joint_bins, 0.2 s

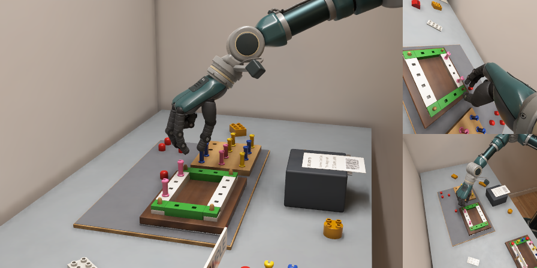R joints 74 123 -100 94 111 -28 -20, 242 -667 93, 3 -2 -100, 93 -37 4, 18, tips 15 30 124, 24 63 125, 6 64 125, -10 40 66, -22 39 59. Torso joints 669. Base. Camera 829 74 443, -60 -73 -33, -77 64 0

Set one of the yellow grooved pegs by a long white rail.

84 130 140 140 94 157 206 50 128 128 128 128 128 128 128 128 128 128 128 128 128 128 128 128 128 128 128
